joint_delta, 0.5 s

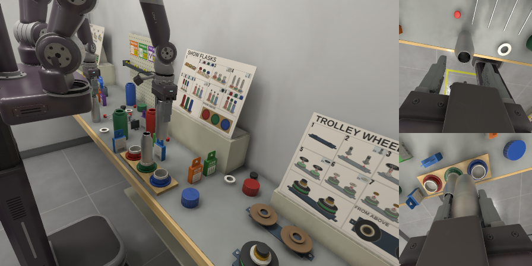R joints 24 22 10 130 1 19 -18, 324 -305 274, -1 1 -100, -12 -99 -1, 47. L joints 31 12 50 110 2 9 -32, 287 323 193, 0 -1 -100, 1 -100 1, 68. Torso joints 855. Base. Camera -97 -918 598, 63 62 -46, 74 -67 10

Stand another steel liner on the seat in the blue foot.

R596618574456483352388490 L501501501500499498500500 B500500500
